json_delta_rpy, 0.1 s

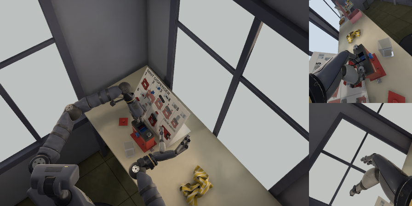R 544 -203 553, 89 39 23, 40 -92 0, 96, tips 15 -12 123, 21 106 124, 4 106 125, -13 107 122, -28 104 102. L 624 132 170, 0 0 -100, 10 99 0, 24, tips 15 -27 124, 23 -67 125, 6 -65 125, -10 -43 56, -22 -42 51. Base. Camera 68 -523 1686, 40 36 -84, 67 -74 0

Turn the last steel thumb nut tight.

{"left": {"rotation": {"roll": 0.0, "pitch": -0.2, "yaw": 11.1}, "grip": 0.30, "thumb": {"thumb_x": -0.6, "thumb_y": -0.1, "thumb_z": 1.0}}}
